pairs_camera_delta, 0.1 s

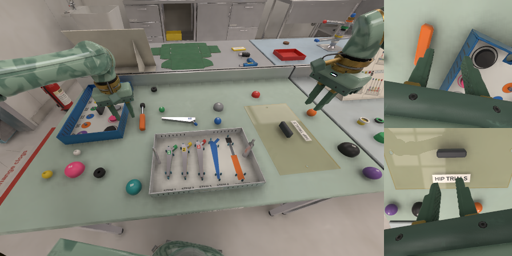R 406 -81 455, 1 65 76, -31 -72 62, 24. L -257 -48 527, 0 65 76, -95 25 -21, 42. Base. Camera 456, 0 -65 -76

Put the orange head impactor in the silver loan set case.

R: position x=+0 y=+0 z=+0 | L: position x=+0 y=+0 z=+0 rotation rx=+0.1 ry=+0.0 rz=+0.0 | base forward=+2 left=+13 turn_left=-3.1
